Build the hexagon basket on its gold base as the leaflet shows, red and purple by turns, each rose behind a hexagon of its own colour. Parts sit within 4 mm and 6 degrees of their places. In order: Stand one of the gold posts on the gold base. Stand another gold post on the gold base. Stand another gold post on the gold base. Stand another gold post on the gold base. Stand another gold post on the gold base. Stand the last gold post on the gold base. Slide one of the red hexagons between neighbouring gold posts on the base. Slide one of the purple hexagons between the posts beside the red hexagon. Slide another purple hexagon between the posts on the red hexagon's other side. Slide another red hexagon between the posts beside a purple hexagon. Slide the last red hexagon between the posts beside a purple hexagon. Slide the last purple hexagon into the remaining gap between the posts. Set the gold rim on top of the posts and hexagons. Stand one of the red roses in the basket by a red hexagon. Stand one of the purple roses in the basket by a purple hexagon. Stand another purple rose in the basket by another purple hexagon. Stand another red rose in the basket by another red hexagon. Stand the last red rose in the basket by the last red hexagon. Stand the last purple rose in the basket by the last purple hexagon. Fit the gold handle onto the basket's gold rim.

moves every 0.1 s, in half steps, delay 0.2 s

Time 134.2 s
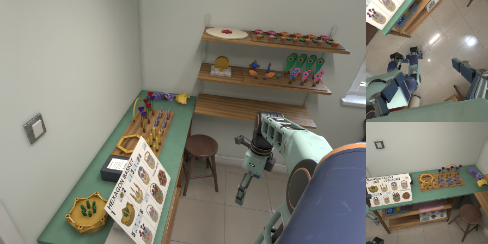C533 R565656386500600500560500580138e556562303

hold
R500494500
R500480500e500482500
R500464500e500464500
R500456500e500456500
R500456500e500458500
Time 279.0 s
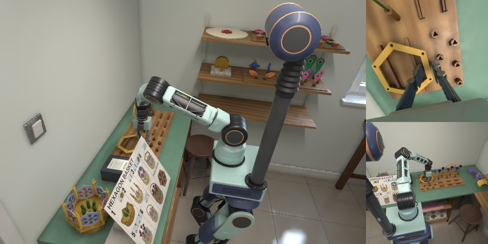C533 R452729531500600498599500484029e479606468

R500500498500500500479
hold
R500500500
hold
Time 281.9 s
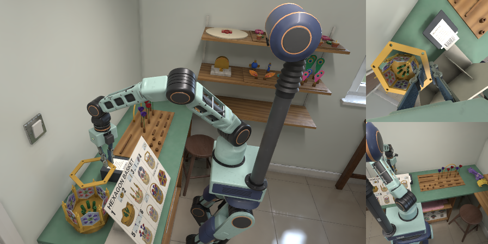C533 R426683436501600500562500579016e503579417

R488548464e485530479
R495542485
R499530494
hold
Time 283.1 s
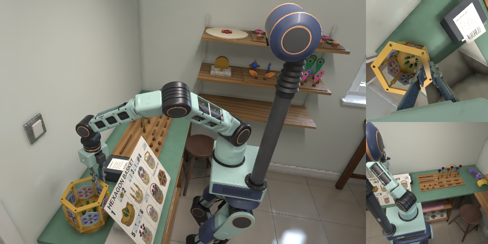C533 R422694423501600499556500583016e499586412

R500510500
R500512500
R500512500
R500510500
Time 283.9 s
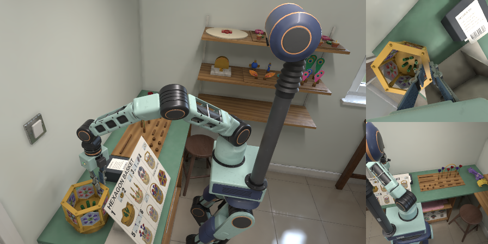C533 R422699423501600499556500583016e498588412

hold
R500500500500500500513
hold
hold
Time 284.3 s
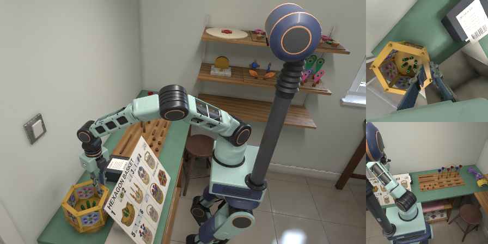C533 R422700423501600499556500583019e498588412

hold
hold
hold
R500478500
R501458506500500500526
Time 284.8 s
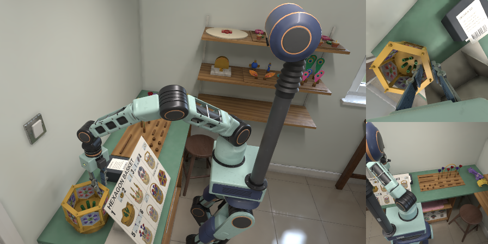C533 R422700423501600499556500583029e498588412

R510458545500502500500
R520468588502504502500
R524480616503508503500e510466537
R528490623503510505500e506472538
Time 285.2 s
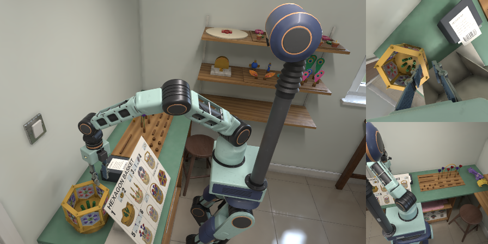C533 R424692432500600500557500582047e500582416

R528498625504512507500e505474542
R527496629504514509500e506474544
R528494627506514509500e506478544
R528496627507516511500e504482544
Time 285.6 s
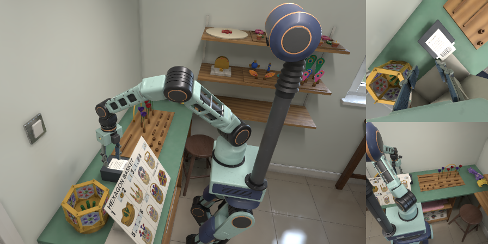C533 R430690460494600502564502577056e502576426

R527496627507518511500
R526496625507518511500
R526496627507518513500
R528496627507518513500
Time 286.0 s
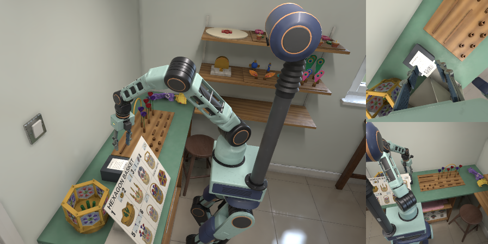C533 R435689487487599507573505568056e502572437

R528496627507518513500e497498552
R529494629507520513500
R528494627507520513500
R526494627507518513500
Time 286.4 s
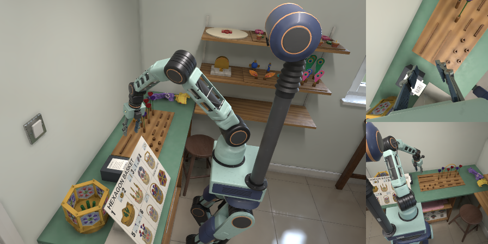C533 R441689515478597514581510558056e502571449

R527496629507518511500
R529496629507518511500
R528496627507516511500e497516568
R528496625507514511500e497522568
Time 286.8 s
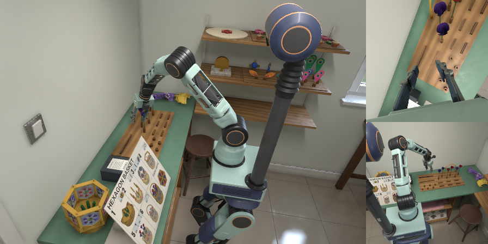C533 R447688543473594521587515546056e501573465

R526496625507514511500e500526572
R528496625506512509500
R526496615504510507500
R523496601503506505500
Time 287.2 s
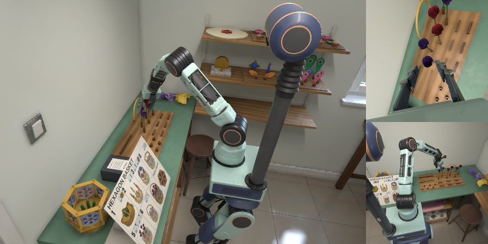C533 R452687571469591528590520538056e501579480

R516500582503504503500
R511506565
R501514543
R495516522
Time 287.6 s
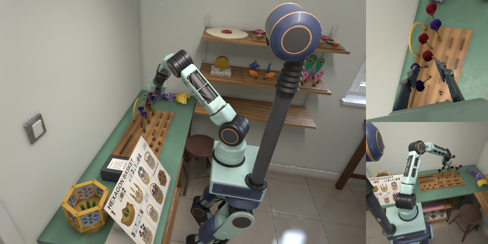C533 R456687590467590529591522535056e502587494

R495510507
hold
R500500500
hold
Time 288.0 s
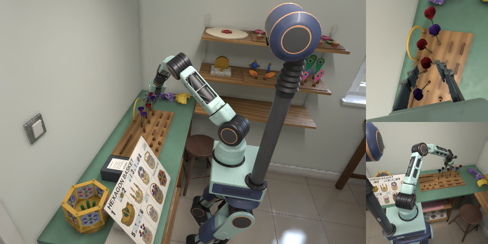C533 R456689593467590530591522535056e502589496

R498506502
R492526508
R483544514500500500496
R485542514e487536515
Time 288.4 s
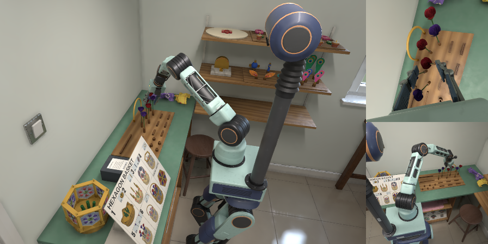C533 R455691593467590530591522535056e501591497

R492522508e492522508
R497506503e497508503
hold
hold
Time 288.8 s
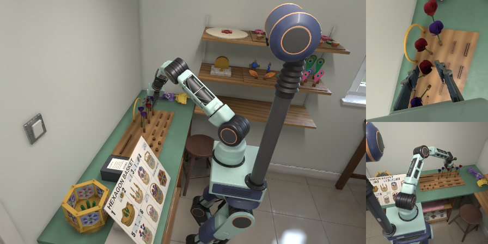C533 R453697595467590530591522535052e499596499

R500500500500500500480
hold
hold
hold
hold
